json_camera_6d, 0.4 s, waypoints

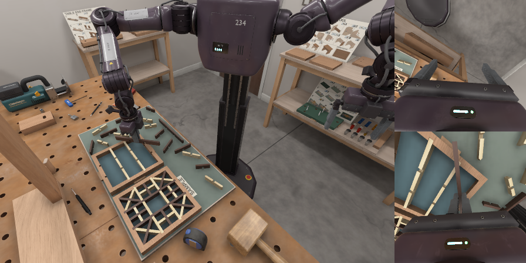R -267 33 898, 3 73 68, 20 -67 71, 7. L 450 -6 597, 2 73 68, 92 25 -29, 110. Base. Camera 702, -2 -73 -68
{"right": {"position": [-0.267, 0.033, 0.898], "rotation": [-0.980, -0.116, 0.161, 0.196, -0.672, 0.714], "gripper": 0.007}, "left": {"position": [0.450, -0.006, 0.597], "rotation": [0.382, -0.637, 0.670, 0.924, 0.247, -0.292], "gripper": 0.110}, "base": [0.000, 0.000, 0.000]}

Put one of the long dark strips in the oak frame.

{"right": {"position": [-0.275, 0.077, 0.852], "rotation": [-0.971, 0.177, -0.162, -0.239, -0.651, 0.720], "gripper": 0.000}, "left": {"position": [0.450, -0.006, 0.597], "rotation": [0.382, -0.637, 0.670, 0.924, 0.248, -0.291], "gripper": 0.110}, "base": [0.000, 0.000, 0.000]}
